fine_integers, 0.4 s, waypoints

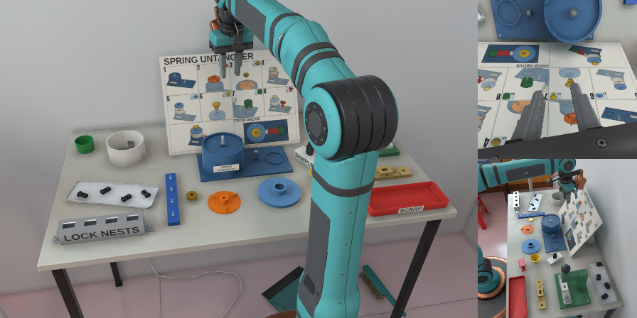R 669 -19 262, 8 1 -100, -3 100 1, 33. Base. Camera -351 371 771, 74 -30 -60, -38 -93 0
66862,-1924,26225,-443,30591,210,3281,0,0,0

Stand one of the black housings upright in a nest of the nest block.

68011,-18836,23590,-1346,28316,518,3281,-1,3,1
